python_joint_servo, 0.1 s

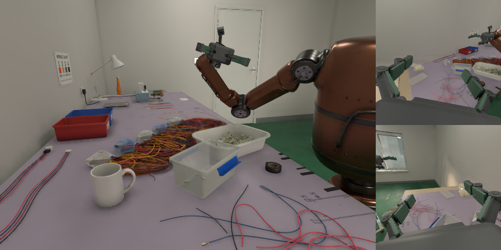R joints -20 47 66 121 -59 63 -53, 381 -462 392, 87 49 -6, 48 -82 30, 138. L joints 41 48 1 110 -70 59 -53, 549 104 420, 31 -95 -7, -88 -27 -39, 138. Torso joints 326. Camera 1030 -198 373, -81 -50 -29, -52 85 -1
right.servo_j([-0.349, 0.823, 1.145, 2.113, -1.032, 1.091, -0.928])
right.gripper.move(0.138)
left.servo_j([0.718, 0.833, 0.018, 1.915, -1.228, 1.028, -0.931])
left.gripper.move(0.138)
torso.move(0.326)

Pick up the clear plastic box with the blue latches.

right.servo_j([-0.338, 0.840, 1.133, 2.104, -1.051, 1.095, -0.908])
left.servo_j([0.721, 0.842, -0.006, 1.893, -1.213, 1.015, -0.944])
torso.move(0.350)
